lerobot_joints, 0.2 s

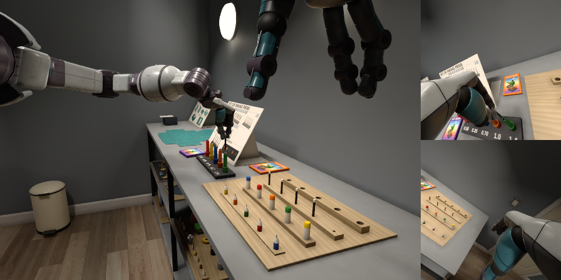R joints 42 108 -4 130 88 -61 43, 546 -408 406, 0 0 -100, 100 0 0, 119, tips 21 -14 152, 30 130 154, 6 130 155. L joints 98 58 -77 110 39 -83 80, 772 317 181, 8 4 -100, -89 -44 -9, 0, tips 21 -45 153, 25 -67 155, 9 -56 79. Torso joints 462. Base. Camera 323 -657 415, 36 90 -23, 93 -37 -2
{"right_j1.pos": 42.3, "right_j2.pos": 108.3, "right_j3.pos": -3.5, "right_j4.pos": 130.2, "right_j5.pos": 88.2, "right_j6.pos": -60.7, "right_j7.pos": 43.4, "right_grip.pos": 100, "right_thumb_x.pos": 21.3, "right_thumb_y.pos": -13.5, "right_thumb_z.pos": 151.9, "right_index_x.pos": 30.0, "right_index_y.pos": 129.6, "right_index_z.pos": 153.6, "right_middle_x.pos": 5.7, "right_middle_y.pos": 130.3, "right_middle_z.pos": 154.5, "left_j1.pos": 97.8, "left_j2.pos": 57.9, "left_j3.pos": -77.4, "left_j4.pos": 110.4, "left_j5.pos": 39.5, "left_j6.pos": -83.1, "left_j7.pos": 80.0, "left_grip.pos": 0, "left_thumb_x.pos": 21.0, "left_thumb_y.pos": -45.4, "left_thumb_z.pos": 153.0, "left_index_x.pos": 24.7, "left_index_y.pos": -67.2, "left_index_z.pos": 155.1, "left_middle_x.pos": 8.7, "left_middle_y.pos": -56.2, "left_middle_z.pos": 78.5, "t1.pos": 462.2, "forward.pos": 0.0, "left.pos": 0.0, "turn_left.pos": 0.0}

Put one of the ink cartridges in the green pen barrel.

{"right_j1.pos": 42.3, "right_j2.pos": 108.3, "right_j3.pos": -3.6, "right_j4.pos": 130.2, "right_j5.pos": 88.2, "right_j6.pos": -60.7, "right_j7.pos": 43.4, "right_grip.pos": 100, "right_thumb_x.pos": 21.2, "right_thumb_y.pos": -13.5, "right_thumb_z.pos": 151.9, "right_index_x.pos": 30.0, "right_index_y.pos": 129.5, "right_index_z.pos": 153.6, "right_middle_x.pos": 5.7, "right_middle_y.pos": 130.2, "right_middle_z.pos": 154.5, "left_j1.pos": 97.3, "left_j2.pos": 57.8, "left_j3.pos": -77.6, "left_j4.pos": 110.3, "left_j5.pos": 39.1, "left_j6.pos": -82.7, "left_j7.pos": 80.2, "left_grip.pos": 0, "left_thumb_x.pos": 21.9, "left_thumb_y.pos": -52.5, "left_thumb_z.pos": 150.4, "left_index_x.pos": 25.7, "left_index_y.pos": -60.2, "left_index_z.pos": 152.7, "left_middle_x.pos": 8.7, "left_middle_y.pos": -56.3, "left_middle_z.pos": 78.6, "t1.pos": 462.2, "forward.pos": 0.1, "left.pos": 0.2, "turn_left.pos": 0.0}
